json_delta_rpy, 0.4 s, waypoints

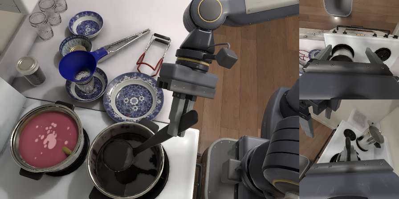R 516 141 1245, 5 85 -52, 81 27 52, 7. L 392 214 1209, 0 0 -100, 0 100 0, 110. Camera 545 300 1678, 7 -44 -89, -98 -19 1

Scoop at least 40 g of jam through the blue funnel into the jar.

{"right": {"position": {"x": 0.1, "y": -0.1, "z": 0.5}, "rotation": {"roll": 0.1, "pitch": -0.3, "yaw": 0.0}, "grip": 0.00}, "left": {"position": {"x": 0.1, "y": 0.1, "z": -0.1}, "rotation": {"roll": 0.0, "pitch": -0.1, "yaw": 0.0}}}
